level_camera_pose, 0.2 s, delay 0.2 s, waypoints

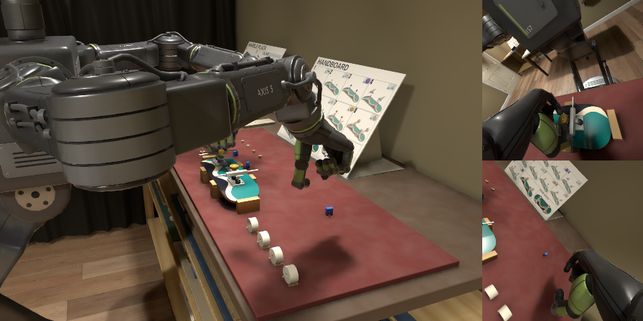R 129 294 636, -1 100 0, 77 0 64, 22, tips 17 21 107, 17 72 108, 7 43 74, -10 40 66, -22 39 60. L -54 347 946, 0 100 0, 68 0 74, 9, tips 19 -30 106, 18 -64 108, 6 -45 63, -10 -42 56, -22 -41 51. Base. Camera 425, 0 36 93, 100 1 0
R532573409499600500577500564022t500500500i500500500m500500500r500500500l500500500 L487587486500600500568500574009t500500500i500500500m500500500r500500500l500500500 B500500500

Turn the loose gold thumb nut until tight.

R532573409500600500577500564021m500500499r500500499 L486587487500600500539500592011t500502501i500499500m500501501r500499500l501501501
